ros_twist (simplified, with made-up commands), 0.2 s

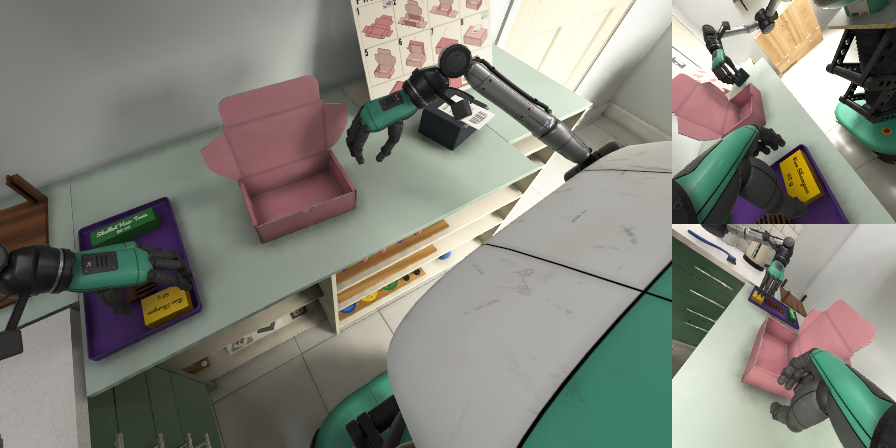R 525 -157 1003, 5 17 -99, 33 93 17, 26, tips 15 26 124, 21 68 125, 4 68 126, -12 68 122, -27 70 110. L 471 312 964, 0 -1 -100, 5 100 -1, 84, tips 15 2 125, 21 -97 126, 4 -99 125, -13 -98 121, -28 -98 106. Base. Camera 144 133 1464, 49 -26 -83, -50 -86 -3

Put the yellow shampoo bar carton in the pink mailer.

right_twist: {linear: {x: -0.002, y: -0.001, z: 0.002}, angular: {x: 0.00, y: 0.00, z: 0.00}}
right_gripper: {position: 0.026}
right_thumb: {thumb_x: 0.000, thumb_y: 0.000, thumb_z: 0.000}
right_index: {index_x: 0.000, index_y: 0.000, index_z: 0.000}
right_middle: {middle_x: 0.000, middle_y: 0.000, middle_z: 0.000}
right_ring: {ring_x: 0.000, ring_y: 0.000, ring_z: 0.000}
right_little: {little_x: 0.000, little_y: 0.000, little_z: 0.000}
left_twist: {linear: {x: 0.003, y: 0.016, z: -0.088}, angular: {x: 0.00, y: 0.00, z: 0.00}}
left_gripper: {position: 0.087}
left_thumb: {thumb_x: 0.000, thumb_y: 0.014, thumb_z: -0.002}
left_index: {index_x: 0.000, index_y: 0.000, index_z: 0.000}
left_middle: {middle_x: 0.000, middle_y: 0.006, middle_z: 0.000}
left_ring: {ring_x: 0.000, ring_y: 0.000, ring_z: 0.000}
left_little: {little_x: 0.000, little_y: -0.006, little_z: -0.003}
cmd_vel: {linear: {x: 0.000, y: 0.000}, angular: {z: 0.00}}
